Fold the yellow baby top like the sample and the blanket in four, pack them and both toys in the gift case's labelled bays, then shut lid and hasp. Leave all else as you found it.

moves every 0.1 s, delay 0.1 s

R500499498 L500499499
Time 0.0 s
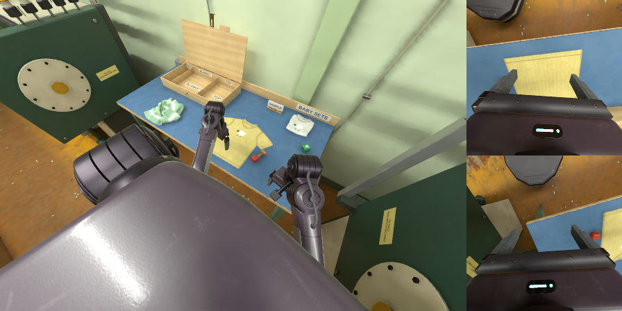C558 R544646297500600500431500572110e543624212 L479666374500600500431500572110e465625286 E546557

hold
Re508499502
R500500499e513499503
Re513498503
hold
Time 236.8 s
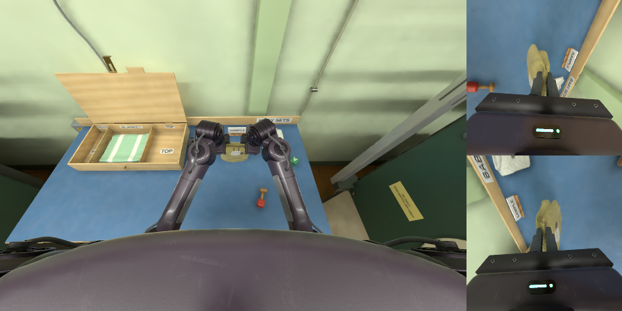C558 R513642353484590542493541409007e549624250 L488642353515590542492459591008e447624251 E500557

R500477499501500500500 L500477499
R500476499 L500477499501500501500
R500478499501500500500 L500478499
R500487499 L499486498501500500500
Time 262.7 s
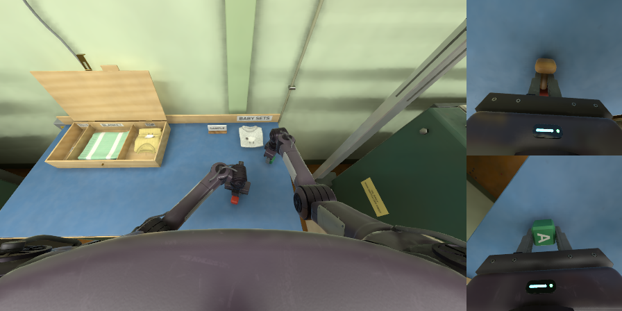C558 R551696365500600500440500420042e555612279 L503697314500600500596500473013e444623255 E500557

L500500499501500499495
L500500499501500499504
L499499499500500500500
R500499499500500500493
R500499499500500500504
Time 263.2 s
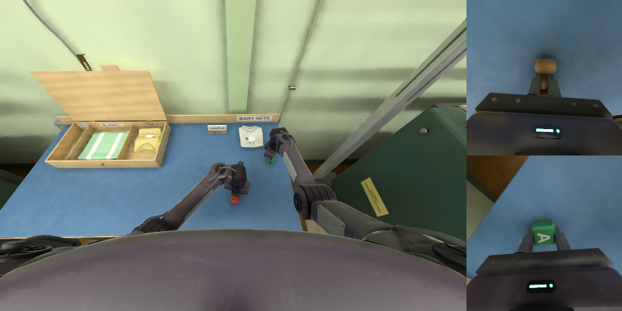C558 R551696365500600500440500420040e555612279 L503697314500600500596500472013e444623255 E500557

hold
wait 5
R499492498501498499500 L499493499501499500500
R499485498502496499500 L499486499502498500500
R499481498502494499500 L498482499502497500500
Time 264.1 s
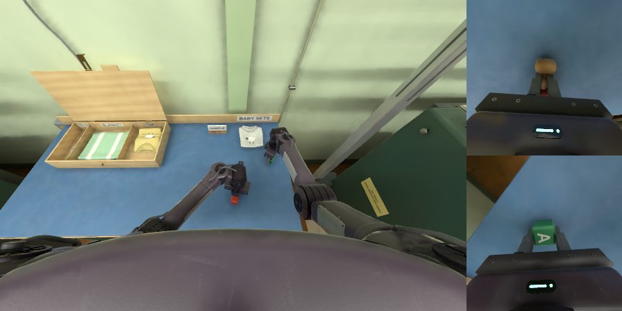C558 R551694364501600501442501419040e556613276 L502695314500600501596500473013e443623253 E500557

R499480497502493499500 L497480500502497499500
R497478498503492499500 L495479502502497499500
R497478497503491499500 L493478503503496500500
R496478497502491499500 L491477503503496500500
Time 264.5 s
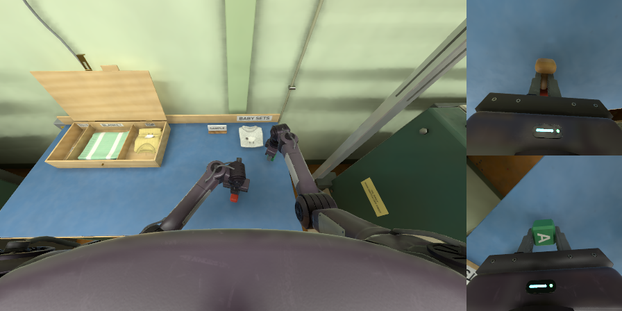C558 R550685364502600505452505413040e556616271 L501686315501600504598500478013e445625249 E500557

R495478496503491499500 L489477504503496500500
R493478495503490499500 L486479506503496500500
R493479494503489499500 L483480507503495500500
R491481494503489499500 L480482508503495500500
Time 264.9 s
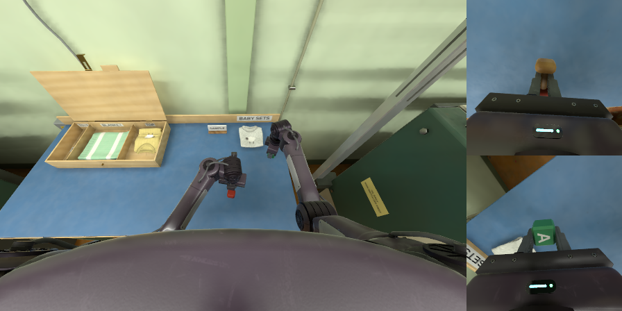C558 R548676363502599510465510407040e556619267 L496676318501600509599501485013e447625244 E500557

R490483493503490499500 L478483509504495500500
R490486493503490499500 L477485510504496499500
R490488492503490499500 L476488511503496499500
R489490492503490499500 L475490511503496500500
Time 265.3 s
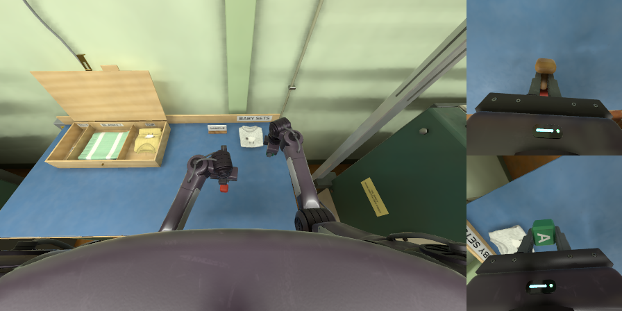C558 R544669360502599515481515403040e555621263 L486669322501599515600500491013e448626241 E500557

R489491492503491499500 L475491511503496500500
R489493493503492499500 L476493511503496500500
R490495493502493500500 L478495510503497500500
R491496493502494500500 L479496509502498500500
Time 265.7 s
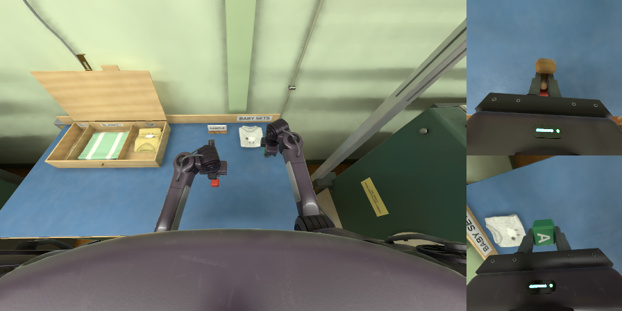C558 R539666357501598520494520402040e555622259 L476666328500598519600500498013e446626241 E500557

R492497494502495500500 L482497508502498500500
R496499496 L490498504
R499499498500499500500
R500499499 L500499499
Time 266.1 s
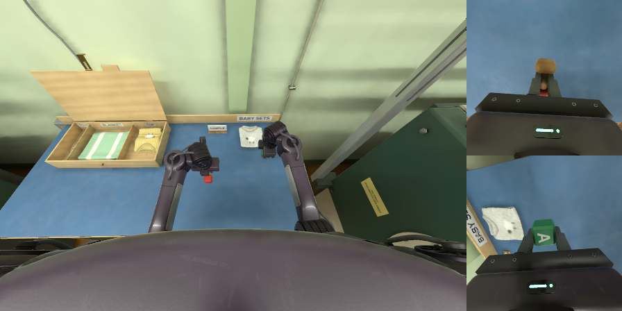C558 R537665356500598521500521402040e555623257 L470665331500598521600500500013e445626241 E500557

hold
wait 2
B500501500
B501505501
B502510501
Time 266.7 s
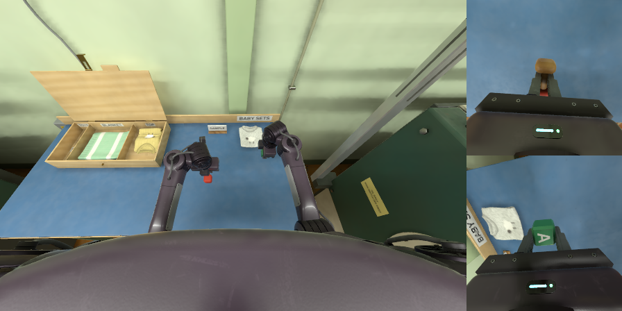C558 R537665356500598521500521402040e554623257 L469665331500598521600500500013e444626241 E500557

B504515502
B505520503
B506525503
B506529503
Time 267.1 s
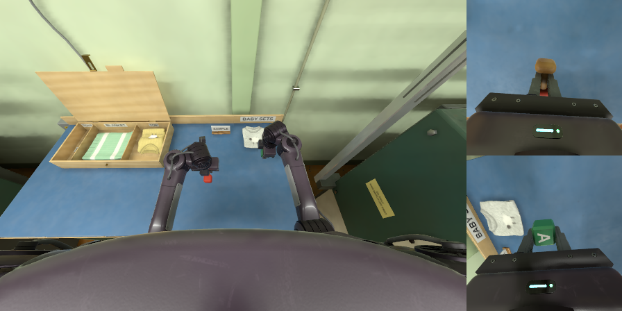C558 R536665356500598521500521402040e552623258 L469665331500598521600500500013e443626242 E500557

B507534504
B509538505
B510542505
B510546506
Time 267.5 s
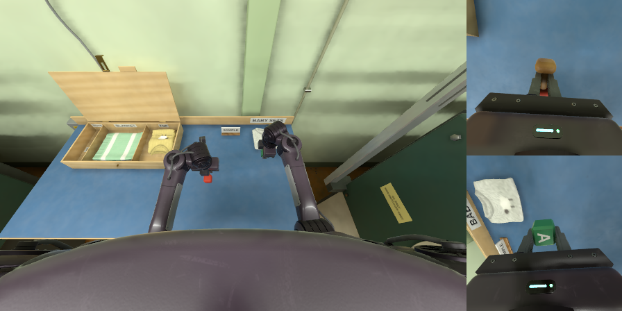C558 R537665356500598521500521402040e552623258 L469665331500598521600500500013e442626242 E500557

B511550506
B512553507
B512556507
B513559507
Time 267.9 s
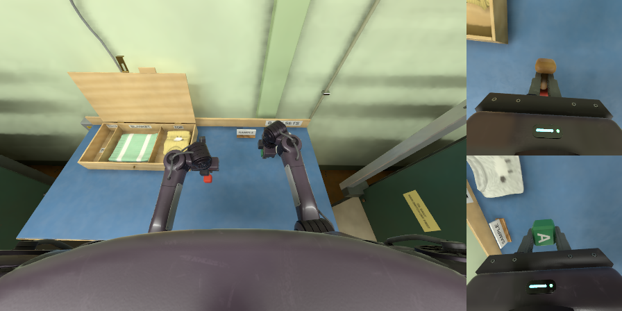C558 R537665356500598521500521402040e551623258 L469665331500598521600500500013e441626242 E500557

B514561507
B514563508
B514565508
B515567508
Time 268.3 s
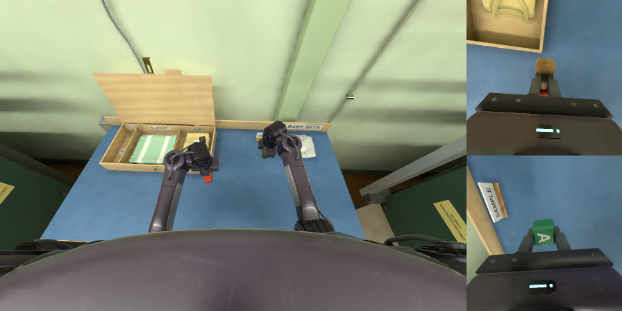C558 R537665356500598521500521402040e551623258 L470665331500598521600500500013e441626242 E500557

B515568509
B515568509
B515568508
B516568508
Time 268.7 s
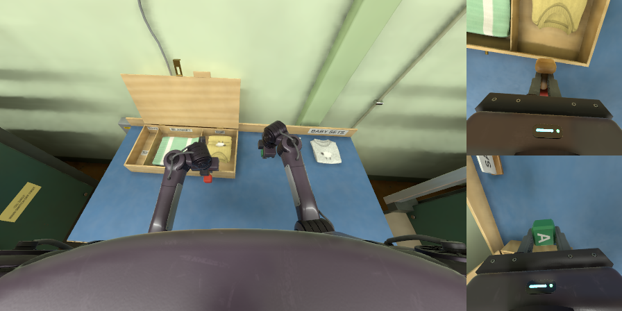C558 R537665356500598521500521402040e551623258 L470665331500598521600500500013e441626242 E500557

B515568509
B515567509
B515566508
B514564507
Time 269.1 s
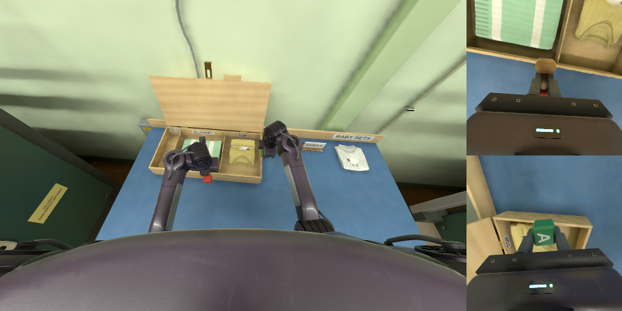C558 R537665356500598521500521402040e551623258 L470665331500598521600500500013e441626242 E500557

B514563507
B513560508
B513557508
B512554507
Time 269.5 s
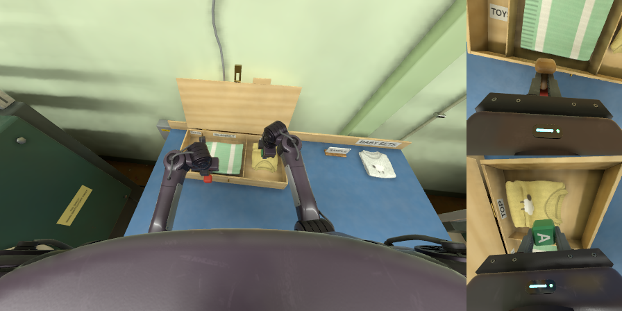C558 R537665355500598521500521402040e552623258 L470665330500598521600500500013e442626242 E500557

B512551506
B511548506
B510544505
B509540505
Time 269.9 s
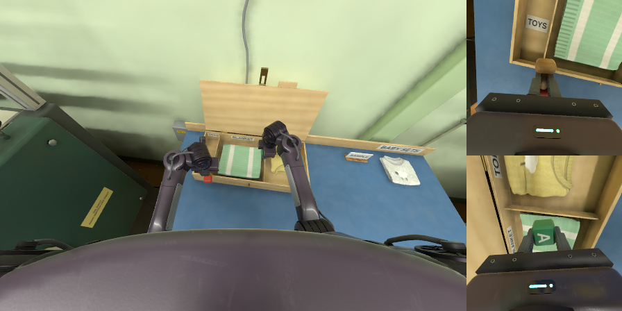C558 R537665355500598521500521402040e553623257 L470665330500598521600500500013e443626242 E500557

B508536504
B507531504
B506526503
B505522503
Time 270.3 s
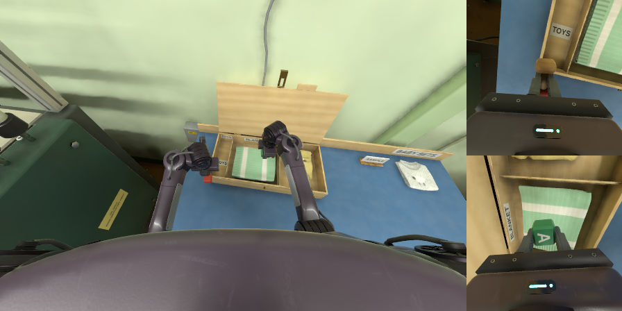C558 R537665355500598521500521402040e554623257 L470665330500598521600500500013e445626241 E500557

B504517502
B502512501
B501507501
hold
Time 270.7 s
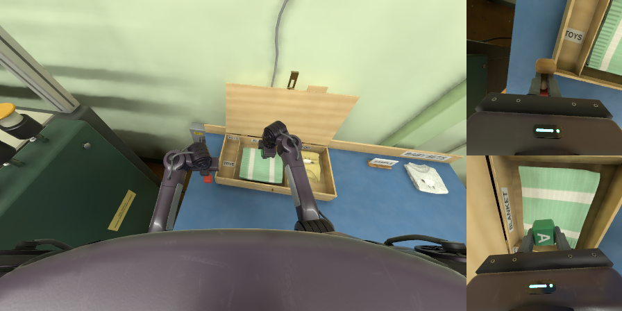C558 R537665355500598521500521402040e555623257 L470666330500598521600500500013e446626241 E500557

hold
hold
hold
hold
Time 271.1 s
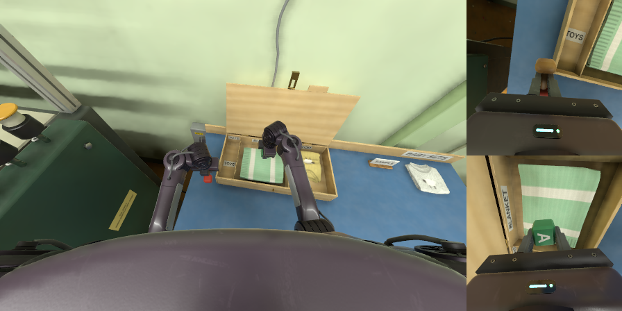C558 R537665356500598521500521402040e554623257 L470665331500598521600500500013e445626241 E500557

hold
L507499510500501500500
L515500522499502500500
L520501530498503500500
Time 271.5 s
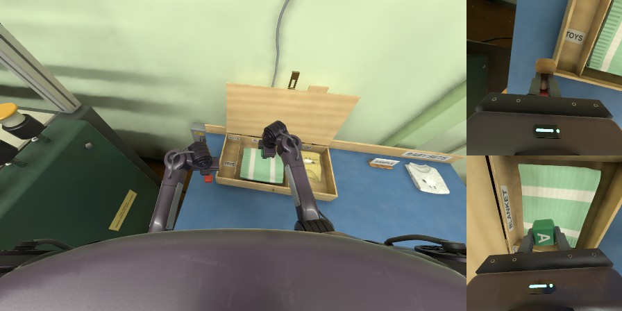C558 R537665356500598521500521402040e555623258 L472665334500598521600500499013e446625248 E500557

L523502533498503500500
L523503535499503500500
L523505535499504500500
L522507533498504500500
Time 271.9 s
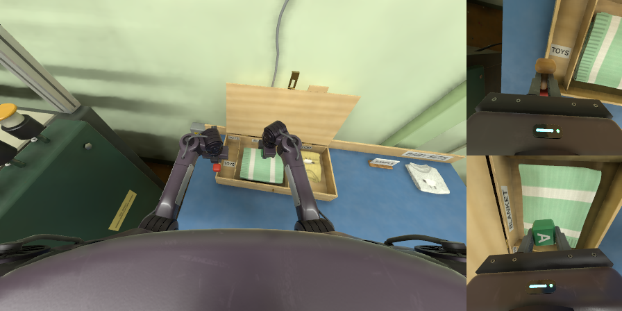C558 R537665355500598521500521402040e555623257 L481667349500599517600501494013e446619266 E500557

L521509530498504499500
L519511526498505499500
L516512522499504500500
L512513517499503500500
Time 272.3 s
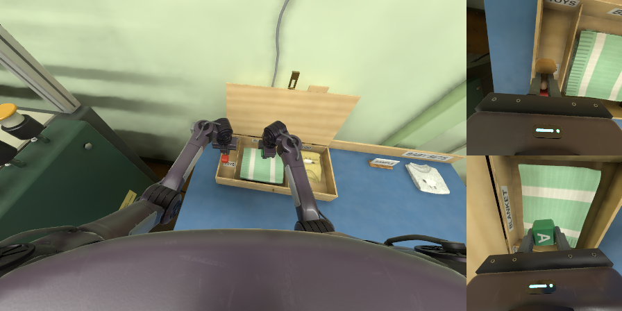C558 R537665355500598521500521402040e555623256 L490672362501599513599500487013e448608282 E500557

L509513513499503499500
L507511509499503500500
L505509505499503500500
L503505502
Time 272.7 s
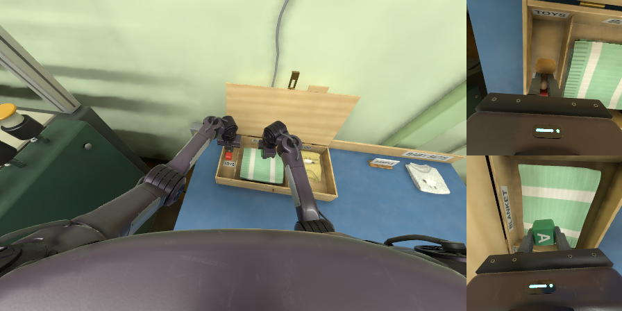C558 R537665355500598521500521402040e555623256 L494678368502599510599500483013e453601289 E500557

hold
hold
hold
hold
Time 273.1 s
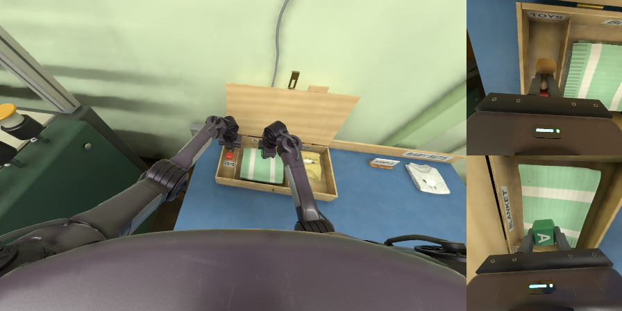C558 R537665355500598521500521402040e555623256 L495679369502599510598500482013e453600289 E500557

L499499498
L499499497
hold
hold
L499498498
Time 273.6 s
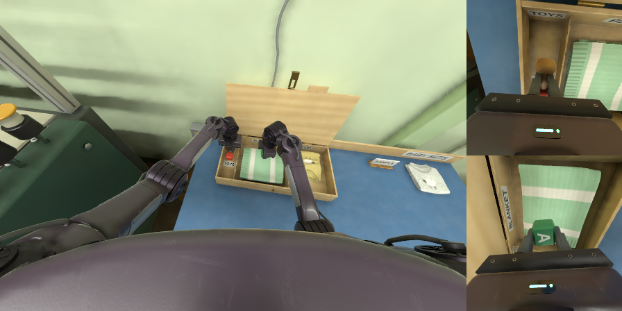C558 R537665355500598521500521402040e555623256 L495679368502599510598500482013e453601289 E500557

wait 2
L500505498
L500512499
L500517499
L500519498
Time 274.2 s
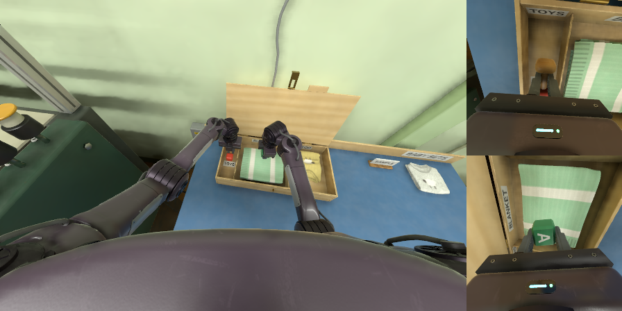C558 R537665355500598521500521402040e555623257 L495683369502599510598500482013e455599290 E500557

L500517498
L500513498
L500506498
hold
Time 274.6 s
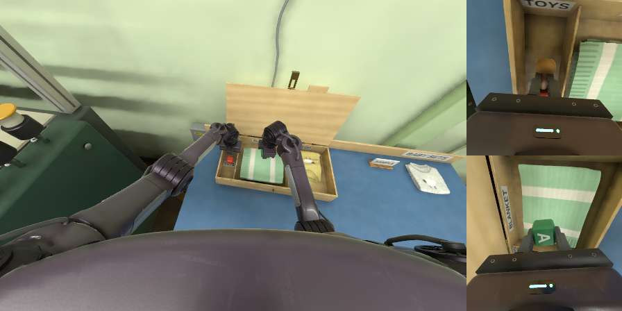C558 R537665355500598521500521402040e554623256 L495691369502599510598500482013e459595292 E500557

hold
L498498497
hold
hold
